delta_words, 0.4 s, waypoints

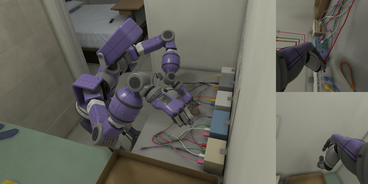R 84 568 504, 40 89 -23, 55 -43 -72, 10, tips 17 29 107, 18 65 108, 7 43 74, -10 41 66. L 219 917 968, 68 73 7, -13 3 99, 3, tips 15 -33 125, 16 -57 126, 7 -45 63, -10 -43 56. Base. Camera 1015, -9 62 78, 99 15 0

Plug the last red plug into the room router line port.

R right 0 open 1t500499500i500501500m500500500r500500499 L right 39 down 9 away 14 cw 17 close 3t503477491i504521491m500500501r500500500 B500500500
